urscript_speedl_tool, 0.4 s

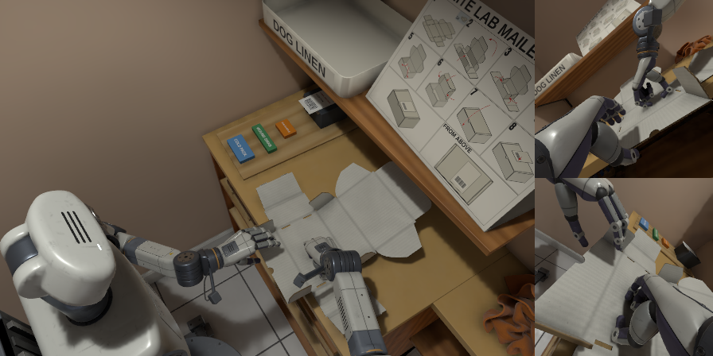R 48 1095 478, 1 100 0, -39 0 92, 18, tips 17 24 107, 17 70 108, 6 43 74, -10 40 66, -21 39 60. L -91 1063 506, 58 77 28, -68 64 -34, 63, tips 15 -9 125, 21 -92 126, 4 -81 126, -12 -83 122, -28 -83 109. Base. Camera 1894, -6 81 58, 100 8 0

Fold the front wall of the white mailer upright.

speedl(in_tool([0.000, 0.001, 0.017, 0.00, 0.00, 0.00]), a=5) # right
rq_move(208) # right
set_thumb([0.000, 0.000, 0.000]) # right
set_index([0.000, 0.000, 0.000]) # right
set_middle([0.000, 0.000, 0.000]) # right
set_ring([0.000, 0.000, 0.000]) # right
set_little([0.000, 0.000, 0.000]) # right
speedl(in_tool([-0.004, -0.005, 0.069, 0.06, -0.01, 0.00]), a=5) # left
rq_move(111) # left
set_thumb([0.000, -0.007, 0.000]) # left
set_index([0.000, 0.023, 0.000]) # left
set_middle([0.000, 0.000, 0.000]) # left
set_ring([0.000, 0.006, 0.000]) # left
set_little([0.000, 0.000, 0.000]) # left
set_base([0.000, 0.000, 0.000])
